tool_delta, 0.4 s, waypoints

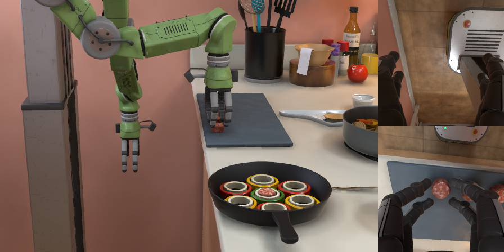R 79 496 1573, 1 100 0, -17 0 99, 27, tips 19 -22 146, 18 21 146, -18 21 147, -18 -21 146. L -202 777 1987, 0 100 0, 4 0 -100, 126, tips 18 74 147, 18 -74 147, -18 -74 147, -18 74 147. Base. Camera 1455, 0 31 95, 100 0 0

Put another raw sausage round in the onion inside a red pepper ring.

R500499511500501499499t500500500i500500500m500500500r500500500 L500500500500500500500 B500500500
